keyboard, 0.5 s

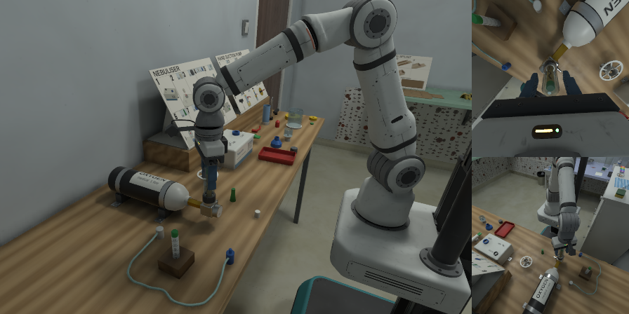R -55 388 639, 0 100 1, -34 -1 94, 50. Camera 532, 2 45 89, 100 -4 0

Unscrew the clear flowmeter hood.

> f5 x40
